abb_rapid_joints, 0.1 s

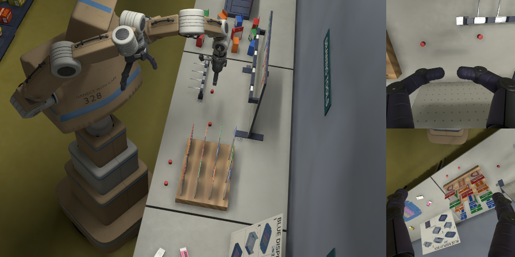R joints 156 -18 -124 50 62 107 -152, 253 49 538, 9 0 -100, 0 100 0, 126, tips 0 -74 146, 0 74 147. L joints 133 -1 120 123 44 21 96, 272 474 212, 0 0 -100, -59 81 0, 16, tips 0 17 129, 0 -16 130. Torso joints 578. Base. Camera 1072 -618 1729, -37 45 -82, 70 71 7
T_ROB_R: MoveAbsJ [155.7,-18.5,-123.8,49.9,62.1,107.5,-152.1], vmax, fine, tool0;
T_ROB_R: g_MoveTo 126.1;
T_ROB_R: Set_thumb [0.0,-74.4,146.1];
T_ROB_R: Set_index [0.0,73.6,146.7];
T_ROB_L: MoveAbsJ [132.9,-0.7,119.9,123.4,43.9,21.1,95.8], vmax, fine, tool0;
T_ROB_L: g_MoveTo 16.2;
T_ROB_L: Set_thumb [0.0,16.8,129.5];
T_ROB_L: Set_index [0.0,-16.0,130.2];
Set_torso [577.6];
Set_base [0.0,0.0,0.0];

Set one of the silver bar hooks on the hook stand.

T_ROB_R: MoveAbsJ [155.8,-18.5,-123.8,50.0,62.3,107.4,-152.1], vmax, fine, tool0;
T_ROB_L: MoveAbsJ [128.5,5.7,119.2,129.6,42.0,10.9,86.0], vmax, fine, tool0;
T_ROB_L: g_MoveTo 15.3;
T_ROB_L: Set_thumb [0.0,16.4,130.5];
T_ROB_L: Set_index [0.0,-15.3,131.1];
Set_base [0.0,0.2,0.0];
